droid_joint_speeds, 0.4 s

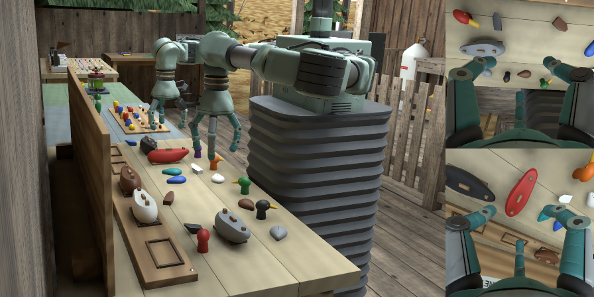R joints 88 51 -84 116 -128 115 117, 444 -243 142, 0 0 -100, 2 100 0, 87, tips 0 -52 146, 45 26 147, -44 26 147. L joints 98 46 -89 117 -120 114 -23, 439 211 185, 0 0 -100, 56 -83 0, 88, tips 0 52 147, 45 -26 147, -45 -26 147. Torso joints 403. Base. Camera 830 1241 507, -36 -89 -28, -93 36 4

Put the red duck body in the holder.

[0.00, -0.01, 0.00, 0.00, 0.00, 0.01, 0.01, 0.38, 0.000, 0.000, 0.000, 0.000, 0.000, 0.000, 0.000, 0.000, 0.000, 0.00, 0.01, 0.00, 0.00, 0.00, -0.01, -0.01, 0.38, 0.000, 0.000, 0.000, 0.000, 0.000, 0.000, 0.000, 0.000, 0.000, 0.000, 0.000, -0.001, -0.001]
